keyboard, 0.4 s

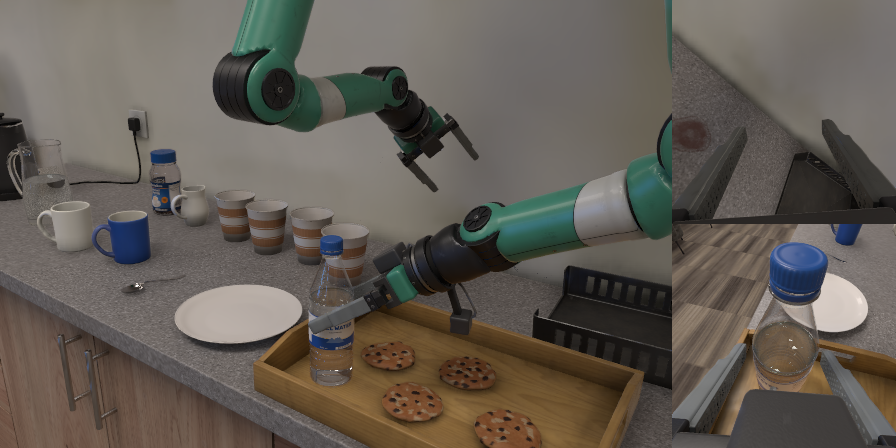R 0 358 699, -74 57 37, 45 0 89, 80. L 211 238 1019, 57 64 51, 75 -66 -2, 80. Base. Camera 472, 0 32 95, 100 0 0

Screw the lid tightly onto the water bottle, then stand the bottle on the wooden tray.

R> d44 r38 s21 k1 e1
